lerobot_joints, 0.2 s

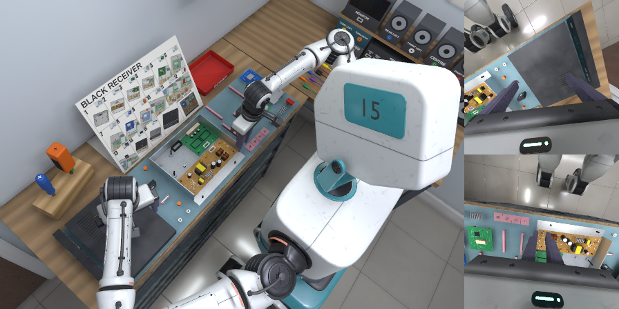R joints 104 35 -102 118 98 -81 78, 376 -113 119, 0 1 -100, -5 100 1, 20. L joints 106 69 -102 113 95 -87 25, 428 328 144, 8 -2 -100, 30 95 0, 128. Torso joints 338. Base. Camera 108 455 1109, 23 -44 -87, -75 -65 14
{"right_j1.pos": 104.0, "right_j2.pos": 35.3, "right_j3.pos": -102.4, "right_j4.pos": 117.8, "right_j5.pos": 98.2, "right_j6.pos": -80.5, "right_j7.pos": 78.0, "right_grip.pos": 16, "left_j1.pos": 106.4, "left_j2.pos": 69.2, "left_j3.pos": -101.9, "left_j4.pos": 112.7, "left_j5.pos": 94.5, "left_j6.pos": -86.6, "left_j7.pos": 25.5, "left_grip.pos": 100, "t1.pos": 337.9, "forward.pos": 0.0, "left.pos": 0.0, "turn_left.pos": 0.0}

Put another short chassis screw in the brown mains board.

{"right_j1.pos": 104.4, "right_j2.pos": 45.6, "right_j3.pos": -104.2, "right_j4.pos": 122.1, "right_j5.pos": 96.7, "right_j6.pos": -81.6, "right_j7.pos": 72.2, "right_grip.pos": 16, "left_j1.pos": 106.4, "left_j2.pos": 69.2, "left_j3.pos": -101.9, "left_j4.pos": 112.6, "left_j5.pos": 94.5, "left_j6.pos": -86.7, "left_j7.pos": 25.5, "left_grip.pos": 100, "t1.pos": 337.4, "forward.pos": -0.1, "left.pos": 0.0, "turn_left.pos": 0.0}
